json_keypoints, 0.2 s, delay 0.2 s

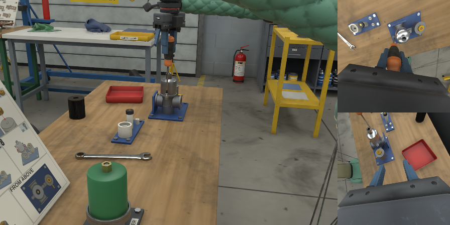R 836 -247 227, -1 66 -75, 100 1 0, 50. L 734 4 253, 1 0 -100, -40 -92 0, 29. Camera 399 1098 467, 27 -89 -36, -95 -30 2
{"right": {"points": [837.3, -326.5, 316.6, 801.2, -247.4, 226.7, 871.4, -246.8, 226.4]}, "left": {"points": [733.1, 4.3, 372.6, 723.9, -18.6, 252.6, 743.5, 26.0, 252.5]}}

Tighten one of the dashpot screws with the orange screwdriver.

{"right": {"points": [837.2, -326.5, 316.2, 801.1, -247.4, 226.3, 871.3, -246.8, 226.1]}, "left": {"points": [736.0, 5.9, 371.1, 726.6, 4.3, 251.1, 746.1, 8.8, 251.1]}}
